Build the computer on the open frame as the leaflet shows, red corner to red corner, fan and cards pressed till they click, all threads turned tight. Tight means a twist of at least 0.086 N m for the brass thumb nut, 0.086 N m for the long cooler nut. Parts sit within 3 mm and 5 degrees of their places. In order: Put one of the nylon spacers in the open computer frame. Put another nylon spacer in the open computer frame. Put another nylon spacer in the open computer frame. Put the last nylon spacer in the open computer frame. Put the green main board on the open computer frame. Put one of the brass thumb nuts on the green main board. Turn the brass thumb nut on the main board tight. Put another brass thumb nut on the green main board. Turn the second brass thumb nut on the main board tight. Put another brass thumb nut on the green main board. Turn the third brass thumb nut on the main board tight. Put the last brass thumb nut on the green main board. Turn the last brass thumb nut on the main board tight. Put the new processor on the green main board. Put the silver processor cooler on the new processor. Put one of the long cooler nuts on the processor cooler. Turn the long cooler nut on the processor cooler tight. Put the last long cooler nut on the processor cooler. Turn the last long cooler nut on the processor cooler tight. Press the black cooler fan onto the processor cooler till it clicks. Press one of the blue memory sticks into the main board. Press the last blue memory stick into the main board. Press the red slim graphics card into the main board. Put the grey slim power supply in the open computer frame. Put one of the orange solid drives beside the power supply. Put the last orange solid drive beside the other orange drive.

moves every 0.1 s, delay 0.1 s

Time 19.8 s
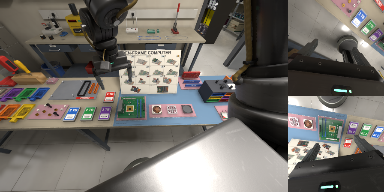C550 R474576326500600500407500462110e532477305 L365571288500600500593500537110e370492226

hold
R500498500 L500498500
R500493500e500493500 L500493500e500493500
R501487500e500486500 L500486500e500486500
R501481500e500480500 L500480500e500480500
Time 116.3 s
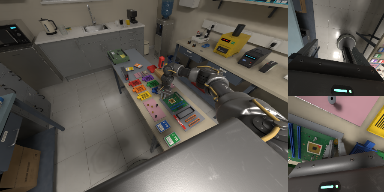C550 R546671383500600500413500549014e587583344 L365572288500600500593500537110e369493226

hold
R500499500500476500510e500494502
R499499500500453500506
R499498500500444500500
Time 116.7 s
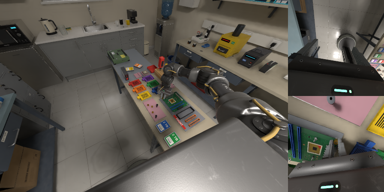C550 R546671383500600500408500540014e587583344 L365572288500600500593500537110e369493226

R499497500500443500500
R500497500500443500500e500488503
R500498499500445500500
R500498499500444500500
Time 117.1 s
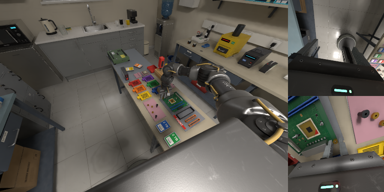C550 R546671383500600500409500459020e587579345 L365572288500600500593500537110e369493226

R500499500500444500500
R500499500500443500500e498488504
R499499499500444500500
R499499499500445500500
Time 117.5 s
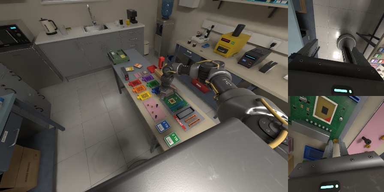C550 R545670383500600500469500405020e586574347 L365572288500600500593500537110e369493226

R500500500500444500500
R500500500500444500500
R500500500500444500500e494488504
R500500500500445500500
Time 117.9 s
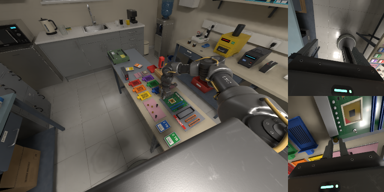C550 R545670383500600500550500413020e585570348 L365572288500600500593500537110e369493226

R500499500500444500500
R500500499500444500500
R500499500500444500500
R501500500500444500500
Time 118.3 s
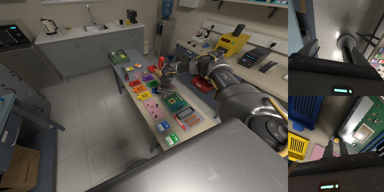C550 R545670382500600500598500478020e583566349 L365572288500600500593500537110e369493226

R500500501500443500500
R501501500500444500500
R501501500500445500500e500499500
R501501500500445500500
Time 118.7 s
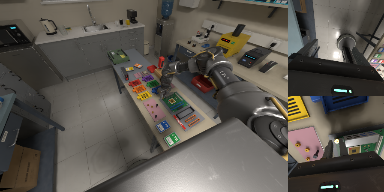C550 R545670383500600500582500558020e581562350 L365572288500600500593500537110e369493226

R501502500500444500500e501501499
R500501501500444500500
R501502500500444500500e500501500
R500501500500444500500
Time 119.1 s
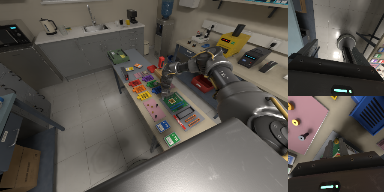C550 R546671383500600500513500599020e580562350 L365572288500600500593500537110e369493226

R501502500500451500490
R500500501500489500500
R500500500500531500500
R500500500500552500500
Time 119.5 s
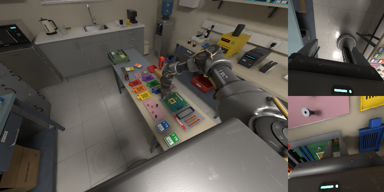C550 R546671383500600500458500591015e580561350 L365572288500600500593500537110e369493226

R501500500500556501500
R501500500500557501495
R501500499500556500500
R500500499500556499500
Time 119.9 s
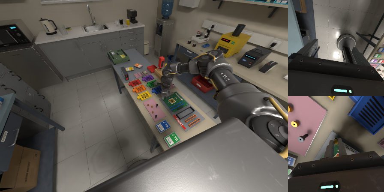C550 R546671383500600500536500593014e583566349 L365572288500600500593500537110e369493226

R500500499500557500500
R500500499500556500500
R500500499500555500500
R500500499500556500500
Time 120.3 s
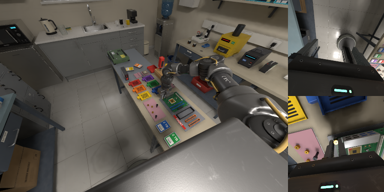C550 R546671383500600500593500536014e585571347 L365572288500600500593500537110e369493226

R500500499500556500500e503508497
R500500499500557500500
R499500499500556500500
R499500499500556501500
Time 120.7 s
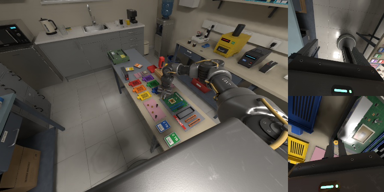C550 R546671383501600500589500455014e586575346 L365572288500600500593500537110e369493226

R499500499500556501500
R499500499500556501500
R499500499500556500500e500506498
R499500499500556500500
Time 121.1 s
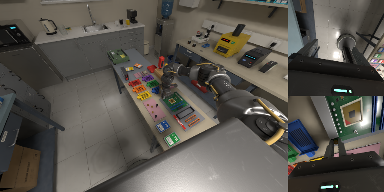C550 R546671383500600500527500404014e587579345 L365572288500600500593500537110e369493226

R499500499500555500500e500502499
R499500500500557501500
R499500500500556501500e501499500
R499500500500557501500
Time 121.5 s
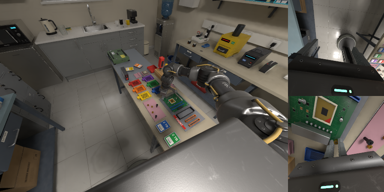C550 R546671383500600500447500415014e587581345 L365572288500600500593500537110e369493226

R500500500500489500500e501501499
hold
hold
hold
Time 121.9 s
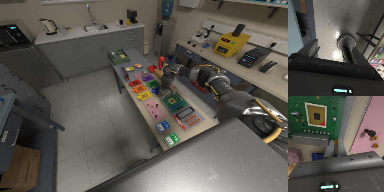C550 R546671383500600500437500422014e587581344 L365572288500600500593500537110e369493226

hold
R500500500500521500500e499498501
R500500500500540500500e500496501
R500500500500532500500
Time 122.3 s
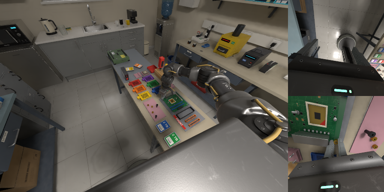C550 R546672383500600500430500428014e587581345 L365572288500600500593500537110e369493226

hold
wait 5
R500501500
hold
hold
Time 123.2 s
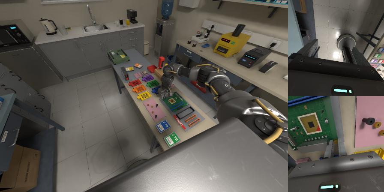C550 R546671383500600500413500450014e587580345 L365572288500600500593500537110e369493226

R500501500500523500500
R500501500500542500500e500500500
R501501500499532500500
R501500500500512500500
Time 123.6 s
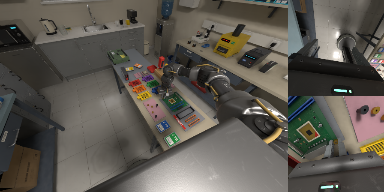C550 R546672383500600500401500484015e587581345 L365572288500600500593500537110e369493226

hold
R501500500500500500500
R501500500500503500500
R500500500500522500500
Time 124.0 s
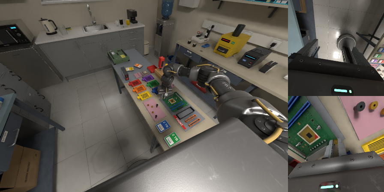C550 R546672383500600500401500490014e587581345 L365572288500600500593500537110e369493226

R500500500500539500500
R500500500500530500500
R500500500500512500500
hold
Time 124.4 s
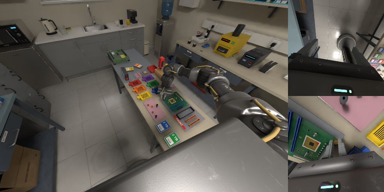C550 R546671383500600500404500527014e587583344 L365572288500600500593500537110e369493226

hold
R501500500500500500510
R501500500500500500505
hold
R500500499
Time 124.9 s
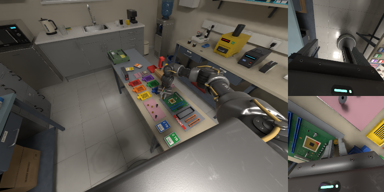C550 R546672383500600500404500528020e587583344 L365572288500600500593500537110e369493226

R499497499
R499483499500499500500e504482504
R498469499500497500509e505470507
R495469496500492500500e504471506
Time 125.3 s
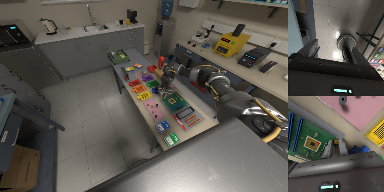C550 R546669382500600500404500528019e588580344 L365572288500600500593500537110e369493226

R490479491499485500500e499478505
R483489486499475500500e493481506
R477497482500467500500e490487505
R473501479500461500500e486493505
